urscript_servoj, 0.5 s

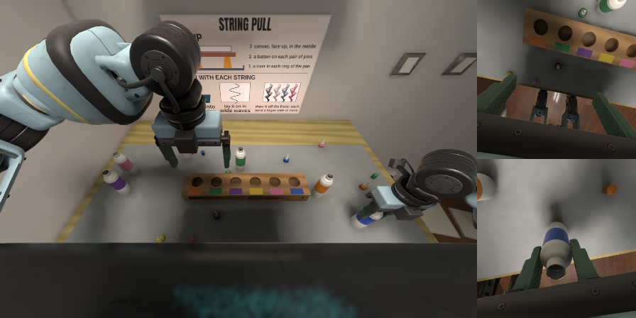R joints 17 83 -14 133 77 -87 45, 299 -387 952, 0 0 -100, -1 -100 0, 38. L joints 108 29 -75 118 -79 103 -89, 355 88 1123, 0 0 -100, 0 -100 0, 110. Torso joints 489. Base. Head 0 50. Camera 128 0 1407, 64 0 -77, 0 -100 0
servoj([0.3012, 1.4461, -0.2427, 2.3225, 1.3484, -1.5131, 0.7810]) # right
rq_move(166) # right
servoj([1.8770, 0.5000, -1.3051, 2.0678, -1.3860, 1.8023, -1.5450]) # left
rq_move(0) # left
set_torso([0.489])
set_base([0.000, 0.000, 0.0000])
set_head([0.0008, 0.8790])

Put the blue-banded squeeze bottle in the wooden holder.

servoj([0.3657, 1.4000, -0.2478, 2.3505, 1.3575, -1.5933, 0.8127]) # right
rq_move(178) # right
servoj([1.9115, 0.5336, -1.3640, 2.0411, -1.3862, 1.7584, -1.6083]) # left
rq_move(19) # left
